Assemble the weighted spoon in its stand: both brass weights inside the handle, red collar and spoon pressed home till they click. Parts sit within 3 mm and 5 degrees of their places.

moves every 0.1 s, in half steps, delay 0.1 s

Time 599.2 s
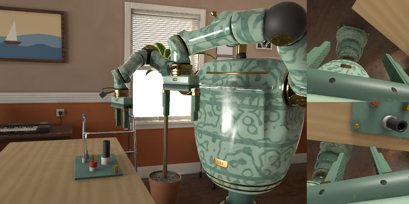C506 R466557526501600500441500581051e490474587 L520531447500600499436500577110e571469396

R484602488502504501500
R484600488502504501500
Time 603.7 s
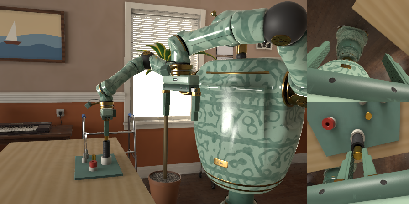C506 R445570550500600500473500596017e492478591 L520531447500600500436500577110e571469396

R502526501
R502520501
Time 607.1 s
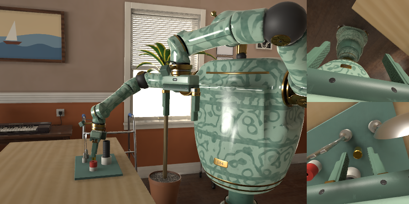C506 R428597557485599499494500600039e486505593 L520531447500600500436500577110e571469396

hold
R501498498500502500460
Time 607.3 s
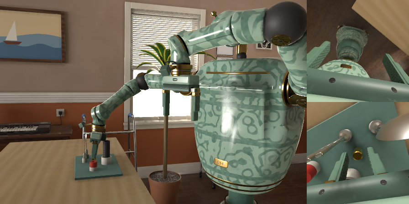C506 R428598557484599499493500600039e486506593 L520531447500600500436500577110e571469396

hold
hold
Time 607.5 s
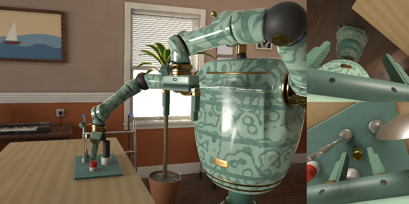C506 R428598557484599499494500600025e486506593 L520531447500600500436500577110e571469396

hold
R502496501
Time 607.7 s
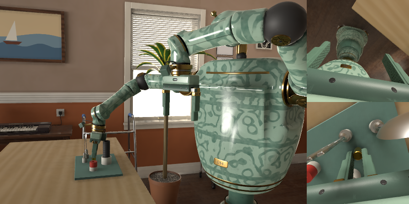C506 R428598557484599499494500600017e486506593 L520531447500600500436500577110e571469396

R502476501500504500500
R502454501500508500500
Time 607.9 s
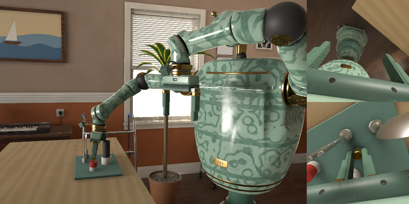C506 R428597557485599499495500600017e486506593 L520531447500600500436500577110e571469396

R504428498500518500500
R511410496500526500500
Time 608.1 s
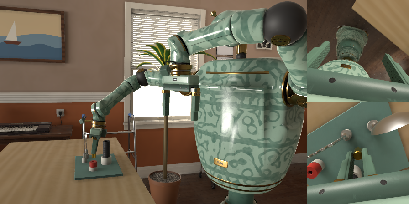C506 R428593557484599500497500600017e486501593 L520531447500600500436500577110e571469396

R523404489500532500500
R537410483500534500500
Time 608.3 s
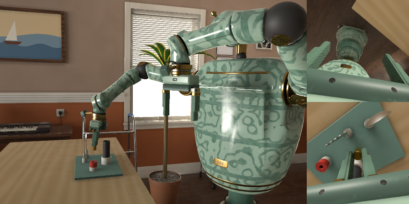C506 R429581556484599502510500600017e487492592 L520531447500600500436500577110e571469396

R554426478498532499500
R565442473498530499500
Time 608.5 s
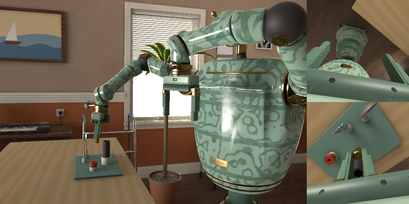C506 R434572554484599504522500598017e489481590 L520531447500600500436500577110e571469396

R558470476500522500500
R539492481500514500500
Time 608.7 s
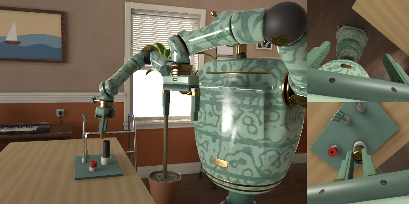C506 R441567552484599505532500595017e492472588 L521531447500600500436500577110e571469396

R520502490
hold
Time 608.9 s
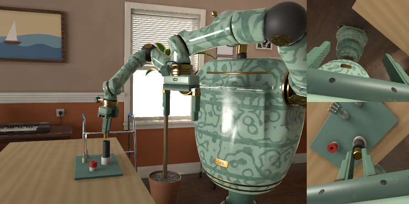C506 R444567550485599506536500593017e493469587 L521531447500600500436500577110e571469396

hold
hold
R502508501
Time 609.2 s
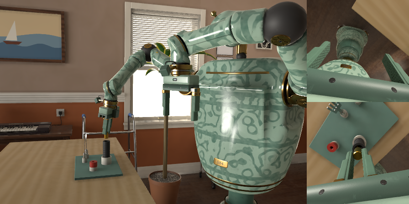C506 R444567550485599506536500593017e493469587 L520531447500600500436500577110e571469396

R503518502
R502524501
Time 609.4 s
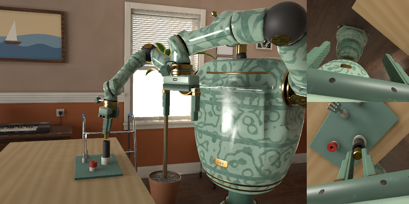C506 R445568550485599506536500593017e493469587 L521531447500600500436500577110e571469396

R502528501
R500524500
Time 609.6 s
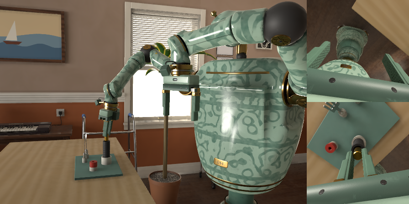C506 R445571550485599506536500593017e492471587 L520531447500600500436500577110e571469396

R502518501
R503510500
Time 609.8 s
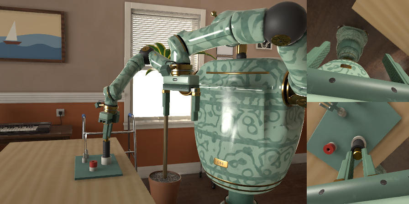C506 R445574550485599506536500593017e491473587 L520531447500600500436500577110e571469396

hold
hold
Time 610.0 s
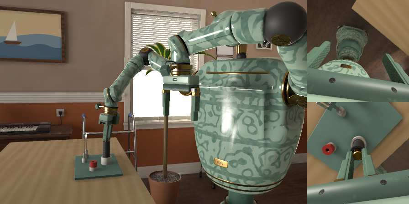C506 R445575550485599506536500593017e490474587 L520531447500600500436500577110e571469396

R500498500
R500498500500500500514
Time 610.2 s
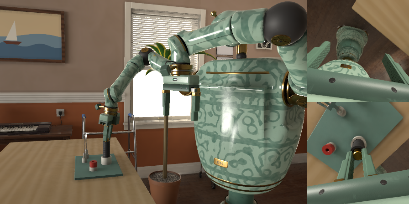C506 R445575550485599506536500593017e490474587 L520531447500600500436500577110e571469396

hold
hold
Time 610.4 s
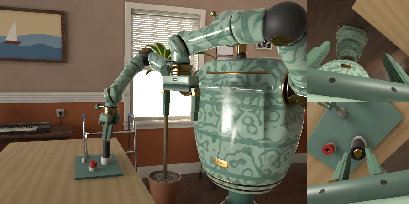C506 R445575550485599506536500593031e490474587 L520531447500600500436500577110e571469396

hold
R500496500
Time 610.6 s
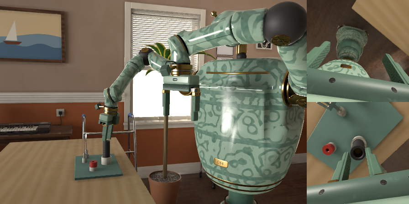C506 R445575550485599506536500593031e490474587 L520531447500600500436500577110e571469396

R498482496500502500500
R494470488498504499507
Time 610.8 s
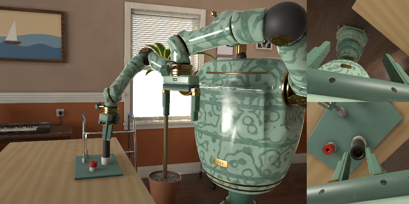C506 R445575550485599506536500593031e490474587 L520531447500600500436500577110e571469396

R483482460496514495500
R469502435494522491511
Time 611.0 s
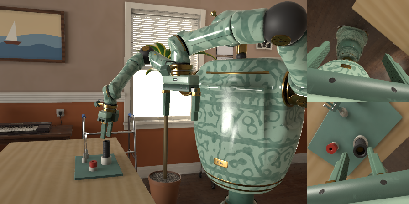C506 R443571548486599505538500592038e491472587 L521531447500600500436500577110e571469396

R463524425494528488500
R465536427493530490504
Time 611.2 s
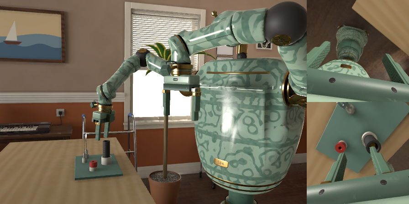C506 R440572540490599505547500588049e486476584 L521531447500600499436500577110e571469396

R472554440493528490500
R482564457492526491500
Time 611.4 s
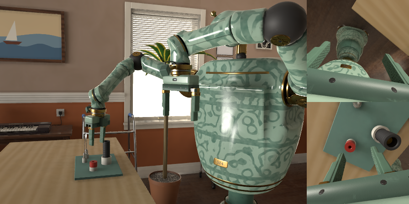C506 R437576534494600504554500584053e479480578 L520531447500600499436500577110e571469396

R491560476494518495500
R497544490497510498500
